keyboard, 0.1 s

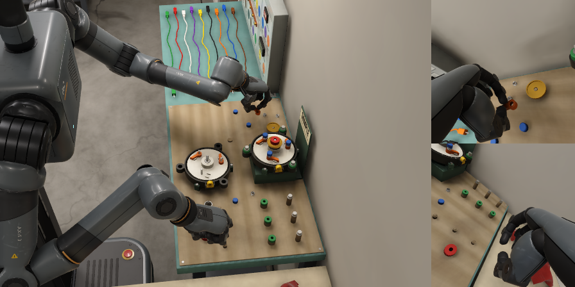R -4 1032 646, 0 100 0, 99 0 11, 4, tips 18 32 108, 25 61 109, 6 44 75, -13 40 66. L 132 1087 1141, 1 100 0, -78 1 -63, 0, tips 16 -37 107, 25 -55 109, 6 -44 64, -13 -42 57. Base. Camera 1148, 1 74 67, 100 -1 0

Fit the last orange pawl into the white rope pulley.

L> a9 r4 s15 e8
